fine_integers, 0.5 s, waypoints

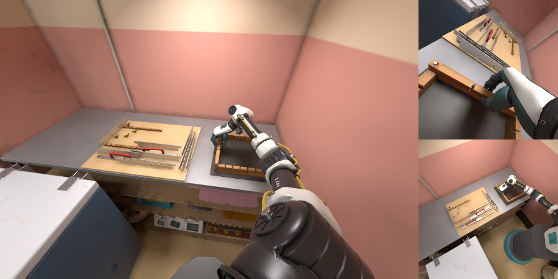R 463 -565 69, 1 4 -100, 82 57 3, 13, tips 15 32 124, 24 60 126, 7 60 125, -10 43 56, -22 42 51. Base. Head -45 38. Camera 66 -68 630, 53 -56 -64, -71 -70 2
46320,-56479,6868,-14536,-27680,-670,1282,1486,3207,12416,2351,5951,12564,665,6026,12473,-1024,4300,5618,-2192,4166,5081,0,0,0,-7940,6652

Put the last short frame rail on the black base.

46193,-56497,6531,-14540,-27687,-687,0,1751,5129,11780,2132,4880,12142,596,5171,12085,-1059,4246,5598,-2123,4084,5152,20,-6,0,-7935,6654
